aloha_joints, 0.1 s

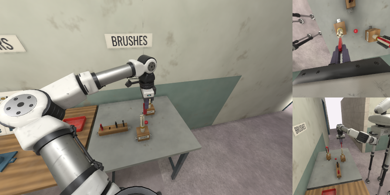R joints -45 114 75 110 63 96 -158, 650 -113 281, 0 1 -100, 100 -2 0, 8. Torso joints 622. Base. Camera 255 -20 629, 79 -19 -59, -23 -97 0
[-0.792, 1.985, 1.302, 1.921, 1.095, 1.667, -2.759, 0.07, 0.622, 0.000, 0.000, 0.000]

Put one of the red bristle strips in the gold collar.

[-0.795, 1.979, 1.311, 1.931, 1.103, 1.658, -2.760, 0.06, 0.622, 0.000, 0.000, 0.000]
